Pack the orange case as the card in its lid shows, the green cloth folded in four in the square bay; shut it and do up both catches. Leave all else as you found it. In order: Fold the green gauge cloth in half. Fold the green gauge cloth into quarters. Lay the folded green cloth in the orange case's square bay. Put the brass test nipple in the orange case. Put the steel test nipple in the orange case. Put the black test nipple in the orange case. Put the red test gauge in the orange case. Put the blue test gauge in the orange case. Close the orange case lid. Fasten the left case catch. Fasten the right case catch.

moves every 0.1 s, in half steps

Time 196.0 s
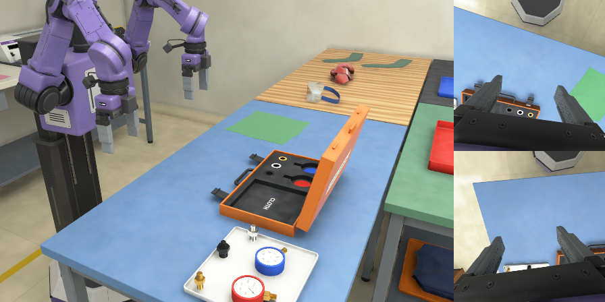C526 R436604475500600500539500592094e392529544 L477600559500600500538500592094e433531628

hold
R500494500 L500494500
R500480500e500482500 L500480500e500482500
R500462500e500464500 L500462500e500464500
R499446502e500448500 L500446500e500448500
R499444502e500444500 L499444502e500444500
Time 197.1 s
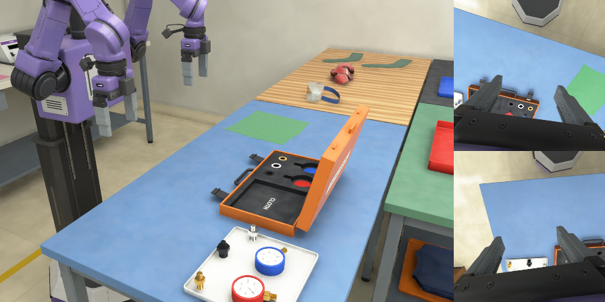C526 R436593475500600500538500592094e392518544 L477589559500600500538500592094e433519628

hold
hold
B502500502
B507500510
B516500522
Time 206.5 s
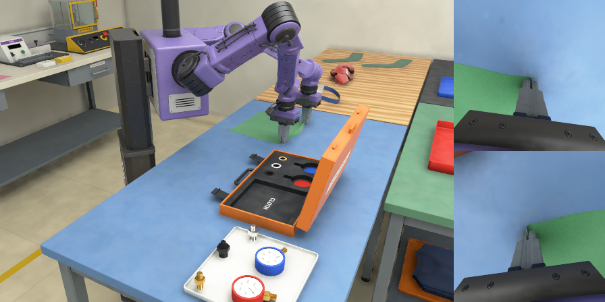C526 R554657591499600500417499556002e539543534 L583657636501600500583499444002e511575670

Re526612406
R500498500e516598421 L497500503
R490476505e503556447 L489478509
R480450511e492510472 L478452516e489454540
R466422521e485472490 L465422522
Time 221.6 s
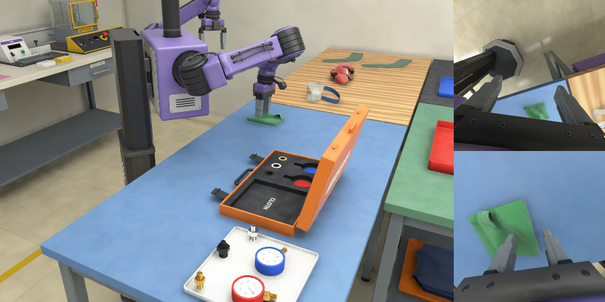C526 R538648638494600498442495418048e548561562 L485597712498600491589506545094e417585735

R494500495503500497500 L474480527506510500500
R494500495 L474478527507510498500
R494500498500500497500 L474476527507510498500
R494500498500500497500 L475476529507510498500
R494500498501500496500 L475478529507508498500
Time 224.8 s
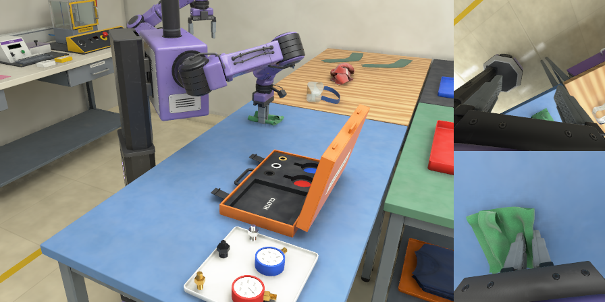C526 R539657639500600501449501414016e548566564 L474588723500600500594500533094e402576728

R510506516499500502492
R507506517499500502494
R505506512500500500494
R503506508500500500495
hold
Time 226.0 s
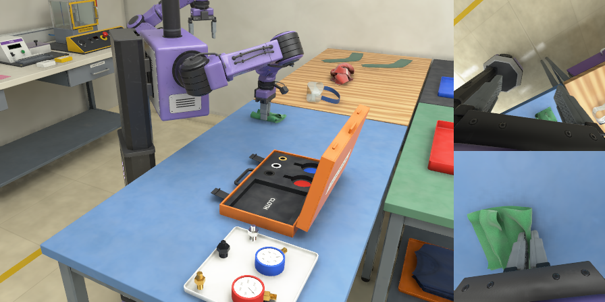C526 R542654644500600500449500414010e548565567 L474588724500600500594500533094e402576728

R516400527e489462504
R516388527e486458504
R516382527e483454504
R513374525e479448506
R512366523e475444505
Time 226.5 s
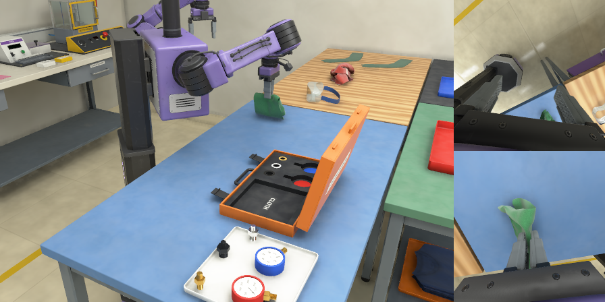C526 R545631649500600500449500414010e545557567 L474588724500600500594500533094e402576728

R510364519e473444503
R508368515e472448505
R506386511e476456506
R505412510e479468506
R503446505e488480505
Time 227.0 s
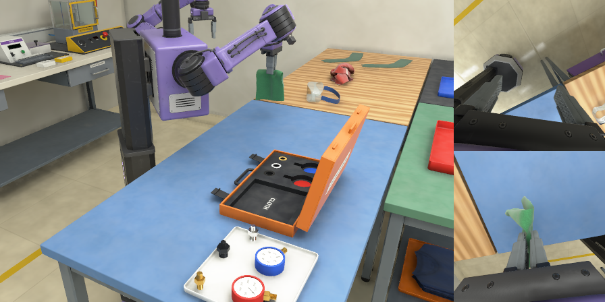C526 R546608652500600500449500414010e540547568 L474588724500600500594500533094e402576728

Re493490505
R500490500
R500496500
hold
hold
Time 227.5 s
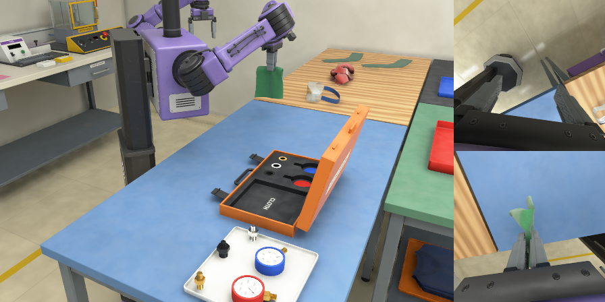C526 R546605652500600500449500414010e539545569 L474588724500600500594500533094e402576728

hold
hold
hold
hold
B500500498
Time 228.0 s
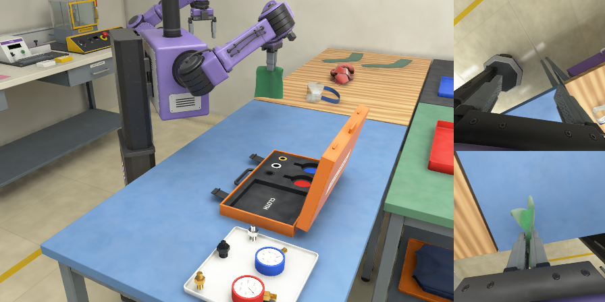C526 R547605652500600500449500414010e539545569 L474588724500600500594500533094e402576728

B501500487
B503500470
R503500497 L504500498 B505500453
B507500441
R505502494 B508500435
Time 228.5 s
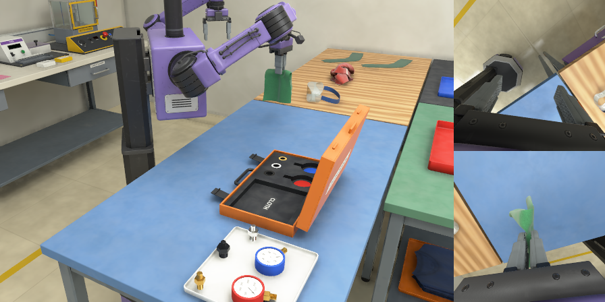C526 R555605637500600500437500422010e536545557 L494588718500600499598500519094e420576732

R503500497500502500500 L503498497 B507500435
B506500443
B505500456
B503500474
R497500503 L497500503
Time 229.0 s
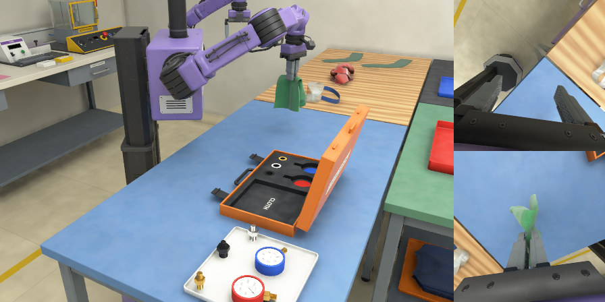C526 R562606618500600500425500434010e529545541 L516588708500600500600500502094e447575735

R496500505500498500500 L496500505
L495500503
hold
R501500498500500500500
hold
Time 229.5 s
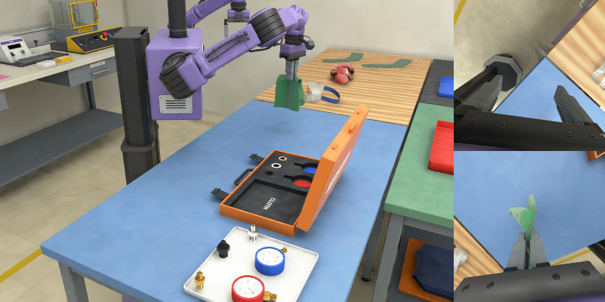C526 R562606619500600500425500433010e529545542 L515588709500600500600500503094e447575735

hold
hold
hold
hold
hold
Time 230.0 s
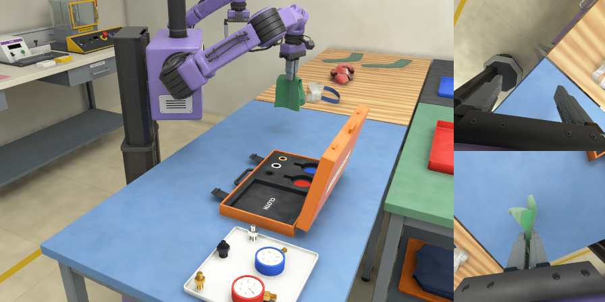C526 R562606619500600500425500433010e529545542 L515588709500600500600500503094e447575735

hold
hold
hold
hold
hold
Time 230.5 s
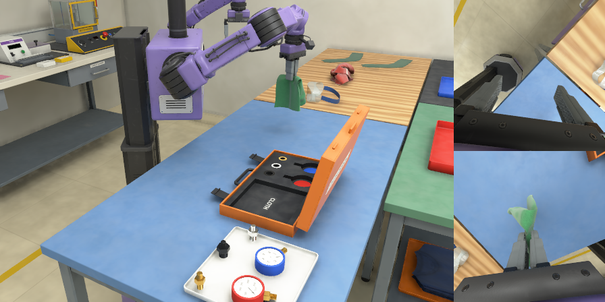C526 R562606619500600500425500433010e529545542 L515588709500600500600500503094e447575735

hold
hold
hold
hold
hold
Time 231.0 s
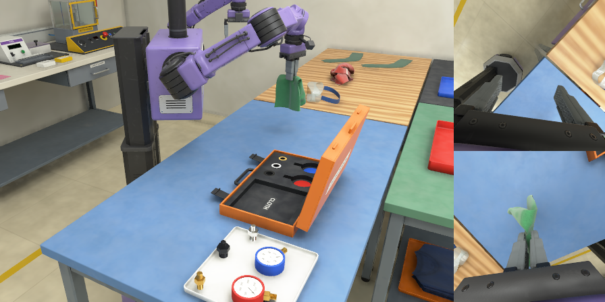C526 R562606619500600500425500433010e529545542 L515588709500600500600500503094e447575735

R498500475500498500500
R496500446500494500500
R495502411500490500500
R494502386500488500500e487504390
R492504369499486502500e480510377
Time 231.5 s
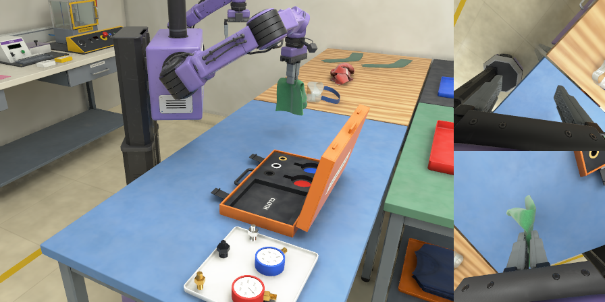C526 R561606605501600501429501430010e528545531 L515588709500600499600500503094e447575735

R491502362499484502500e473518373
R490504359499484502500
R490504359499484502500
R492504357499484502500
R490502356499484502500e441534388
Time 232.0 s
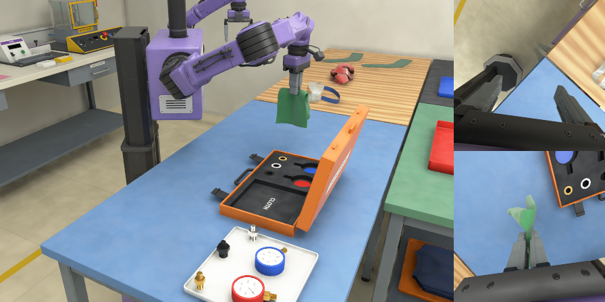C526 R559606578500600501437501422010e520549505 L515588709500600499600500503094e447576735

R490502356499484502500e436540394
R492504357497484500500e431546400
R492504357497484500500e426548409
R492504357497484500500
R492502360499484502500
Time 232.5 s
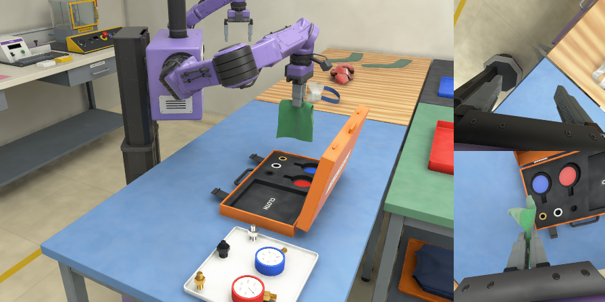C526 R557607549501600501446501416010e506558485 L515588709500600499600500503094e447576735

R492504369499486502500
R493512393499490502500
R495520424497492500500
R498518456
hold
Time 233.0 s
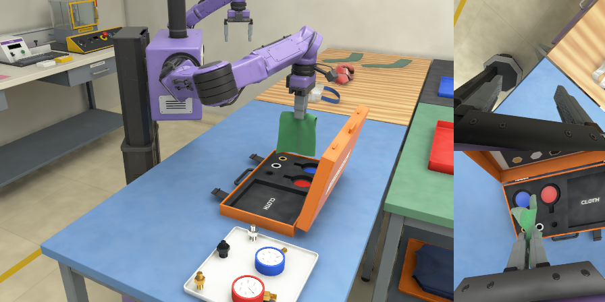C526 R556610532500600500451500413010e494566476 L515588709500600500600500503094e447576735

hold
hold
R498500499
hold
hold
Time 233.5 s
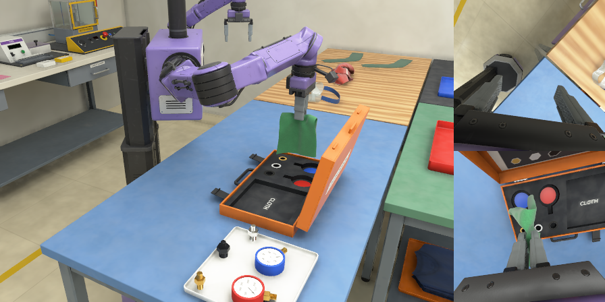C526 R556610531500600500452500412010e494566476 L515588709500600500600500503094e447576735

hold
hold
hold
hold
hold
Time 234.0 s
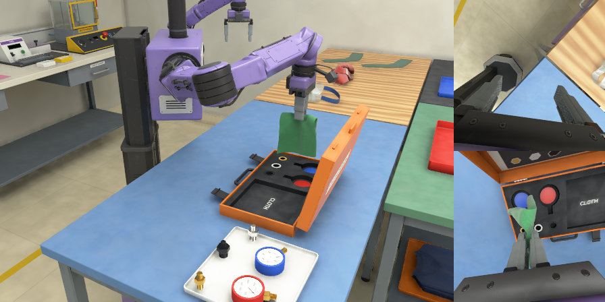C526 R556610531500600500452500413010e494566476 L515588709500600500600500503094e447576735

hold
hold
hold
hold
hold
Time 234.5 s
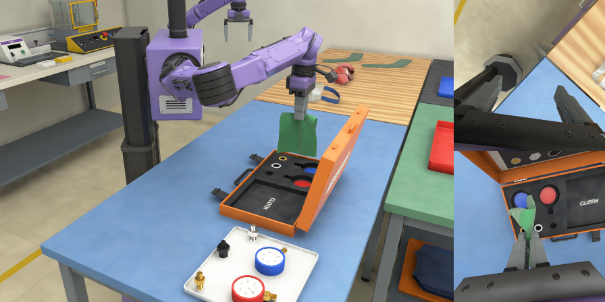C526 R556610531500600500452500413010e494566476 L515588709500600500600500503094e447576735

hold
hold
hold
hold
hold
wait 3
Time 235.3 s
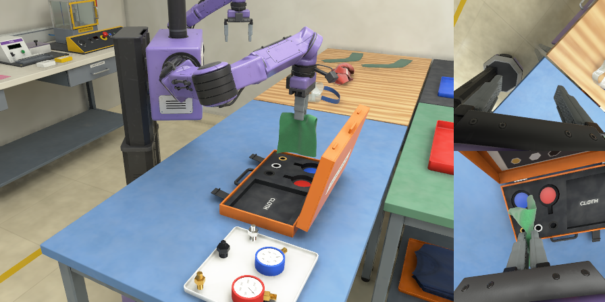C526 R556610531500600500452500413010e494566476 L515588709500600500600500503094e447576735

R490514481503500500500
R480528462504500498500
R468544440507500498500
R459552425508500497500
R455558418508500497500
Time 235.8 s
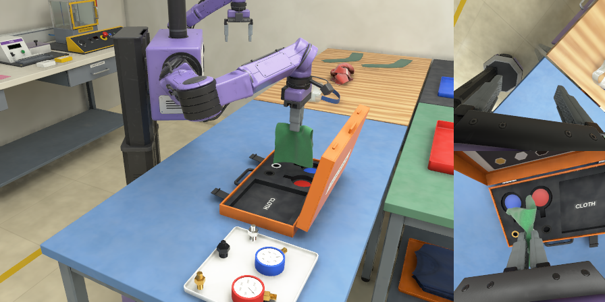C526 R551617522502600504452504413010e485573471 L515588709500600500600500503094e447576735

R453558417510500495500
R455556418511500494500
R456554419514500493500
R458552421515500492500e393568505
R458552423516500490500
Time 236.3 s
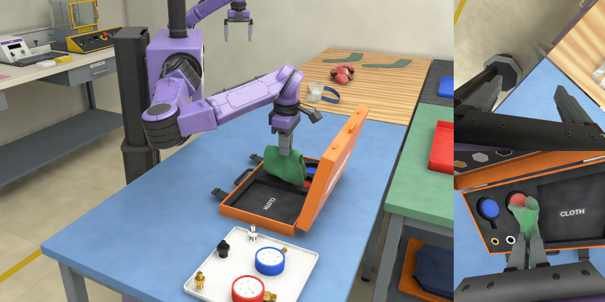C526 R542628506507599513452515413010e464589469 L515588709500600500600500503094e447576735

R459550425518500489500
R460548428520500489500
R461548432520500489500
R463548433523500488500
R466548436522500487500
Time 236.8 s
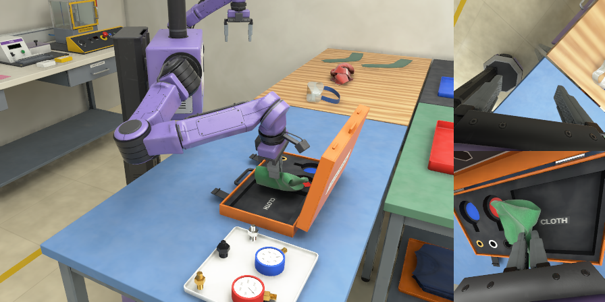C526 R534637492515595527454531417010e445602474 L515588709500600500600500503094e447576735

R468546440520500489500
R469544444518500489500
R471542448515500492500e471542530
R474542451515500492500
R474540454514500493500
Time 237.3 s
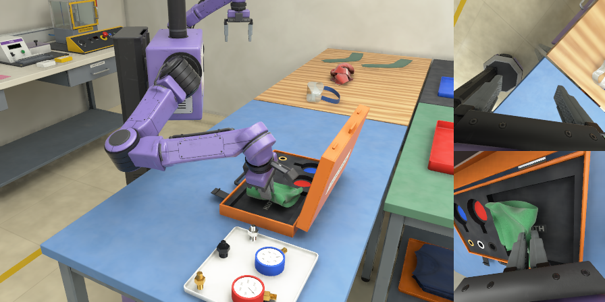C526 R528646481521590539457544421010e437611481 L515588709500600500600500503094e447576735

R477538456514500493500
R479534460511500494500
R484524473
hold
R497504495
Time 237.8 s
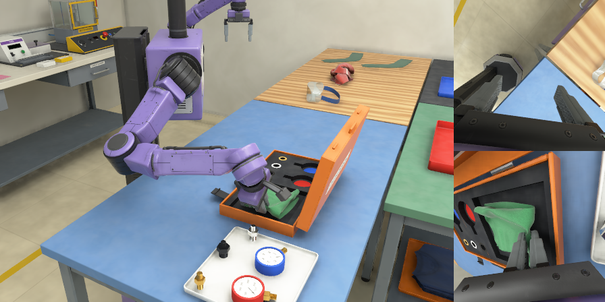C526 R525651475524587544459550424010e435615484 L515588709500600500600500503094e447576735

hold
hold
hold
R500500497500500500512
R497498495
R497492492
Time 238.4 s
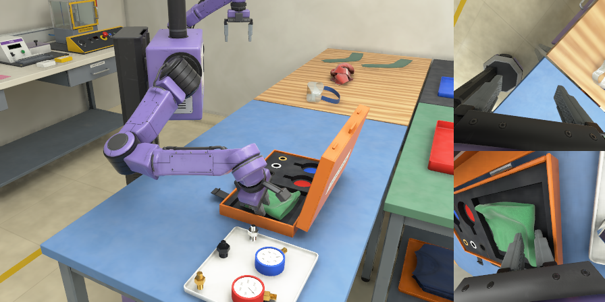C526 R524651474524587544458550424022e435615484 L515588709500600500600500503094e447576735

R494486489
R494476489
R492464488
R494448489
R492440485499502502512
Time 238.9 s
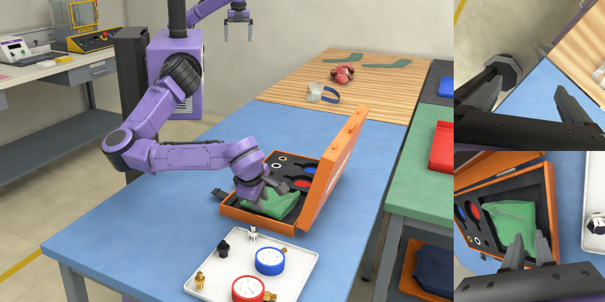C526 R523645472524587544458550424022e435612483 L515588709500600500600500503094e447576735

R479440463495508506500
R463450433489516512500e492468491
R447468403483522517500
R437484384480526520500
R429496374479528521500
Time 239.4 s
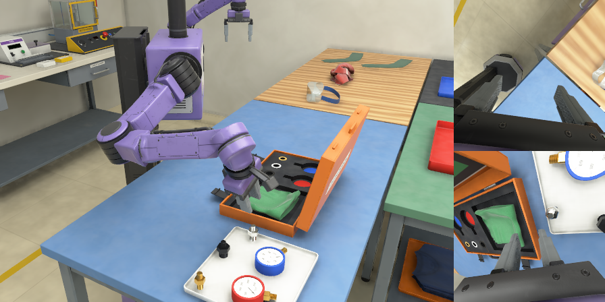C526 R514637456521592533445539426034e433605481 L515588709500600500600500503094e447575735

R427500370477530523500
R423502369476530521500
R423504369476530521500e507488492
R423504369476530521500e514492491
R423504369475530523500e519492487
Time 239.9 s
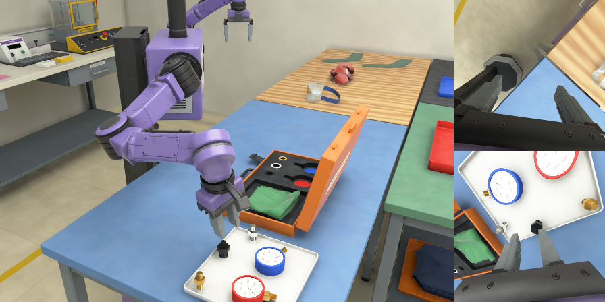C526 R499637430512598515426519435034e433601479 L515588709500600500600500503094e447575735

R426502375476530521500e523490486
R431502384477528520500e524488484
R442500405483524517500e525492487
R457500428485518514500
R473500455
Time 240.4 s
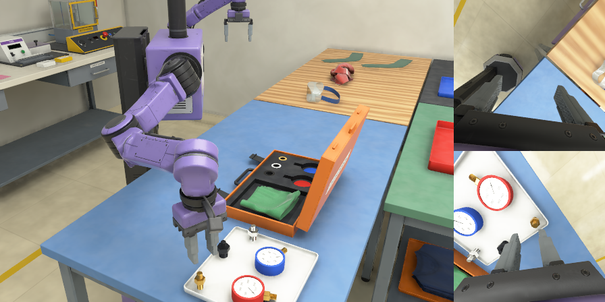C526 R487637411502600502415503447034e438599476 L515588709500600500600500503094e447576735

R486500477
hold
hold
hold
hold
R500518500
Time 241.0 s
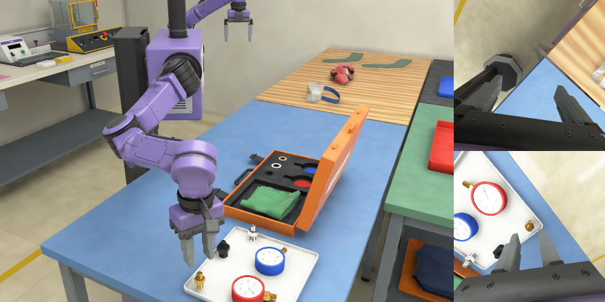C526 R486638409500600500415500448034e439599476 L515588709500600500600500503094e447576735

R500536500
R500550500
R500554500
R500548500
R500538500
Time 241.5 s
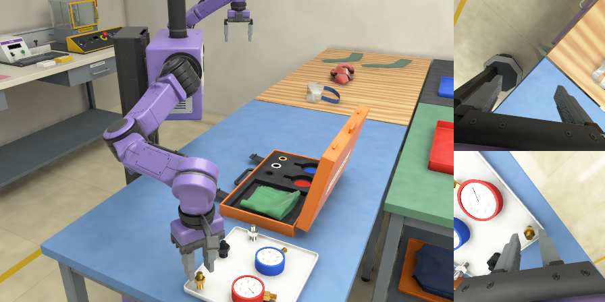C526 R486647409500600501415500448034e439602477 L515588709500600500600500503094e447576735

R500524500
hold
hold
R500502500499500502495
hold
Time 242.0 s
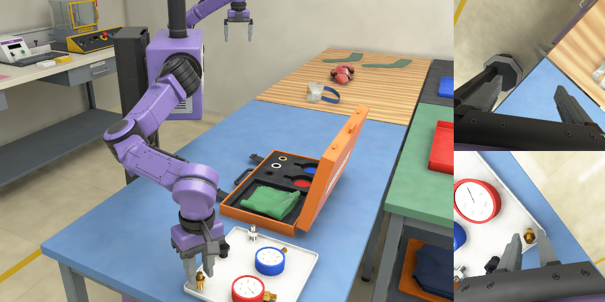C526 R486649409500600500415500448029e439603477 L515588709500600500600500503094e447576735

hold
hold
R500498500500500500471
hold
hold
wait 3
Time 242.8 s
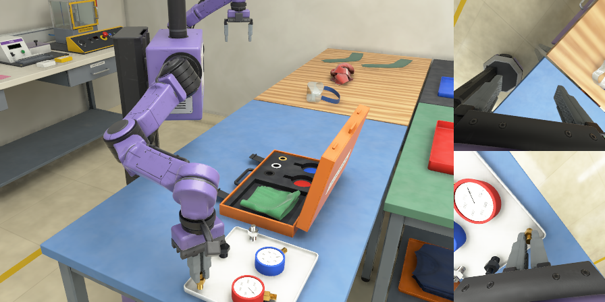C526 R486649409500600500415500448011e439603477 L515588709500600500600500503094e447576735

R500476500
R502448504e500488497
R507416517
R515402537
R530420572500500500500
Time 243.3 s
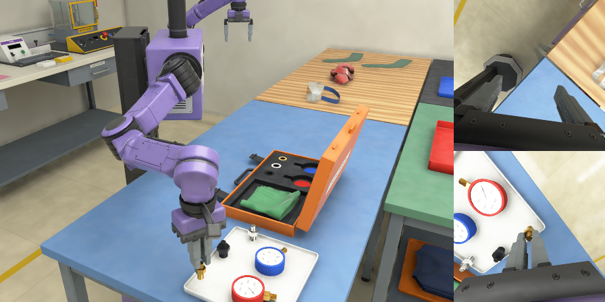C526 R487639411500600500414500448012e438600477 L515588709500600500600500503094e447575735

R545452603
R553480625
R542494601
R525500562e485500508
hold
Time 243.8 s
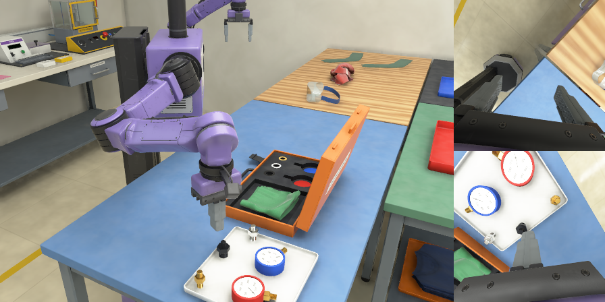C526 R495632429500600499415499448000e431597480 L515588709500600500600500503094e447575735

R503502508
hold
hold
R488504477500500500534
R477512451
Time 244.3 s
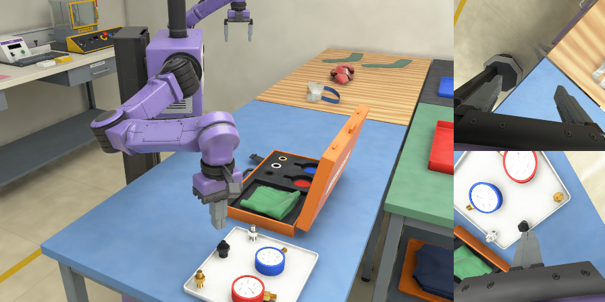C526 R496633430500600500415500448015e431597480 L515588709500600500600500503094e447575735

R460520418
R452526400
R454524404
R463518420
R477512451
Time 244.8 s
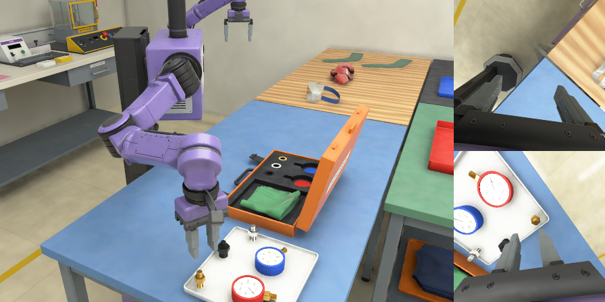C526 R487637413500600501414500448034e437599477 L515588709500600500600500503094e447576735

hold
R495502490
hold
R498500499500500500500
hold
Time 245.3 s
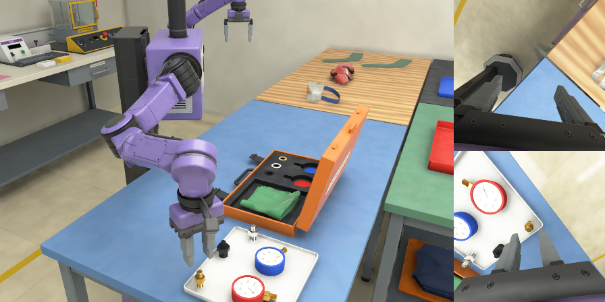C526 R486638410500600500414500448034e438599476 L515588709500600500600500503094e447575735

hold
hold
R502516501
R503532503e500520506
R502548504
R503552503
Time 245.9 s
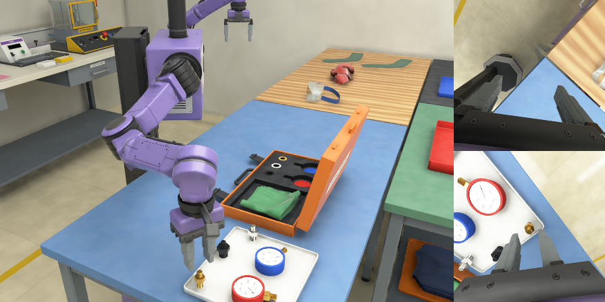C526 R486642410500600500414500448034e438601477 L515588709500600500600500503094e447576735

R502548501
R500540500
R499524502
hold
R500504500
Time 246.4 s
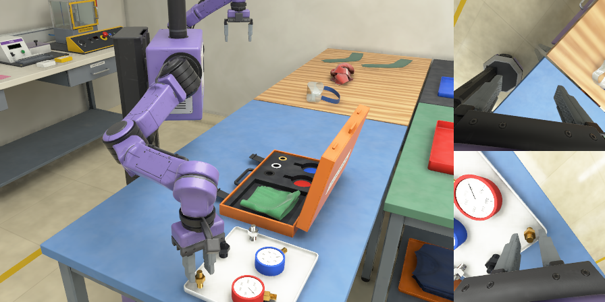C526 R486649410500600500414500448034e438604478 L515588709500600500600500503094e447576735

R500502500500500500495
hold
hold
hold
R500498500500500500471
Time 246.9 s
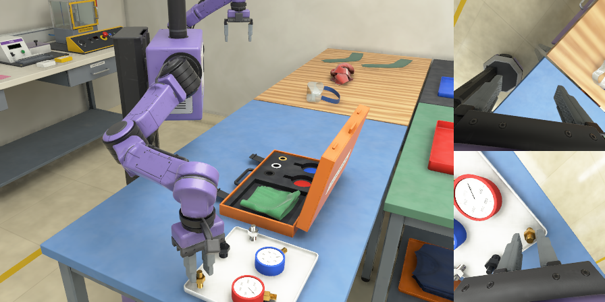C526 R486649410500600500414500448029e438604478 L515588709500600500600500503094e447576735

hold
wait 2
R500500500
hold
hold
R500474500
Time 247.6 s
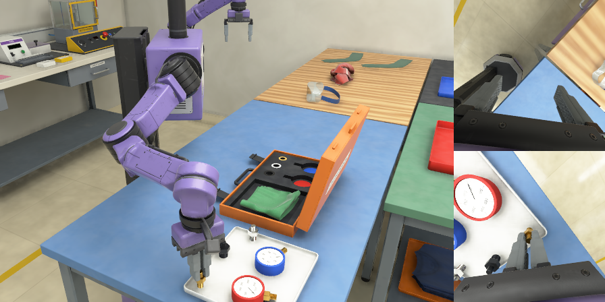C526 R486649410500600500414500448011e438604478 L515588709500600500600500503094e447576735

R500448503
R507416517e494474495
R517402536
R532420570
R544452602
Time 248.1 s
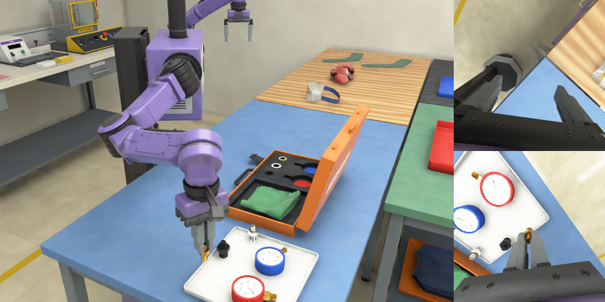C526 R489634416500600499414500448011e436599477 L515588709500600500600500503094e447576735

R553480625
R558494638
R561498640e471490515
R561500643
R561500643
